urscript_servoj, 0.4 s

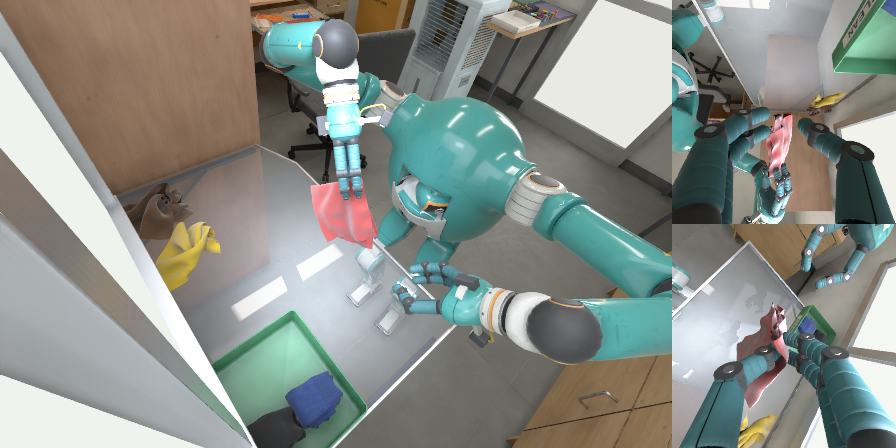R joints 135 66 -61 103 116 -77 34, 468 -13 1159, 21 54 -82, 69 51 51, 0, tips 0 -8 146, 12 5 147, -12 4 148. L joints 126 90 -82 98 -29 71 28, 489 168 1085, -4 -76 -65, 100 -7 2, 30, tips 0 24 146, 12 -23 147, -12 -23 147. Torso joints 377. Base. Camera 814 227 1574, -50 -38 -78, -71 69 12
servoj([2.3567, 1.1448, -1.0697, 1.7900, 2.0302, -1.3513, 0.6013]) # right
rq_move(255) # right
set_thumb([0.000, -0.008, 0.146]) # right
set_index([0.012, 0.005, 0.147]) # right
set_middle([-0.012, 0.004, 0.148]) # right
servoj([2.2039, 1.5781, -1.4278, 1.7081, -0.5086, 1.2460, 0.4826]) # left
rq_move(194) # left
set_thumb([0.000, 0.024, 0.146]) # left
set_index([0.012, -0.023, 0.147]) # left
set_middle([-0.012, -0.023, 0.147]) # left
set_torso([0.377])
set_base([0.000, 0.000, 0.0000])

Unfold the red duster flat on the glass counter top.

servoj([2.4066, 1.1424, -1.1218, 1.7513, 2.0794, -1.3501, 0.8391]) # right
rq_move(254) # right
set_thumb([0.000, 0.017, 0.131]) # right
set_index([0.012, -0.015, 0.137]) # right
set_middle([-0.012, -0.017, 0.136]) # right
servoj([2.2070, 1.5785, -1.4265, 1.7076, -0.5087, 1.2482, 0.4852]) # left
set_torso([0.376])
